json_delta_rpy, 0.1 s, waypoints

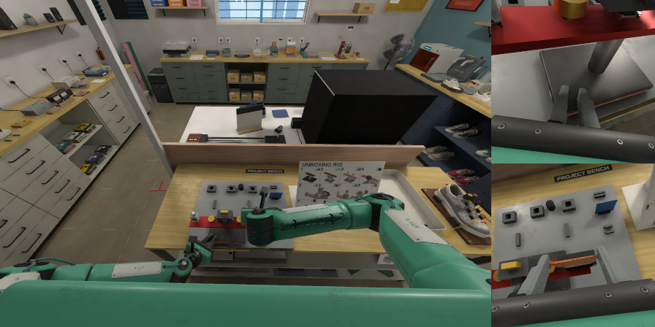R 435 -36 256, 64 -1 -77, -2 -100 0, 68. L 399 163 42, 75 -36 -55, -43 -90 -1, 14. Base. Head 1 47. Camera 132 2 850, 68 1 -73, 2 -100 0

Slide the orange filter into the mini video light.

{"right": {"position": {"x": -0.8, "y": 0.3, "z": -5.5}, "rotation": {"roll": 0.0, "pitch": -0.7, "yaw": 0.0}, "grip": 0.52}, "left": {"position": {"x": -1.1, "y": 0.8, "z": -7.9}, "rotation": {"roll": 0.7, "pitch": 1.2, "yaw": 0.1}}, "base": {"forward": -0.1, "left": 0.1, "turn_left": 0.0}, "head": {"pan": 0.0, "tilt": -0.1}}
